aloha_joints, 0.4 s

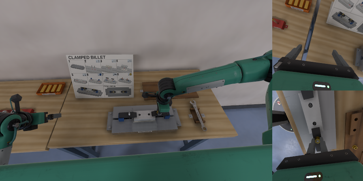R joints 89 41 -116 124 -107 69 -2, 426 -158 954, 0 0 -100, 100 -3 0, 17. L joints -19 34 24 137 -142 91 13, 410 430 1003, 51 3 -86, 6 -100 0, 110. Torso joints 759. Base. Head -4 52. Camera 129 -5 1543, 61 -4 -79, -7 -100 0
[-0.329, 0.589, 0.410, 2.397, -2.486, 1.594, 0.235, 1.00, 1.545, 0.717, -2.019, 2.164, -1.860, 1.201, -0.036, 0.15, 0.759, 0.000, 0.000, 0.000, -0.069, 0.907]

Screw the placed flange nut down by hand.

[-0.331, 0.587, 0.409, 2.396, -2.488, 1.591, 0.234, 1.00, 1.474, 0.740, -1.943, 2.165, -1.885, 1.254, 0.834, 0.12, 0.760, 0.000, 0.000, 0.000, -0.066, 0.907]
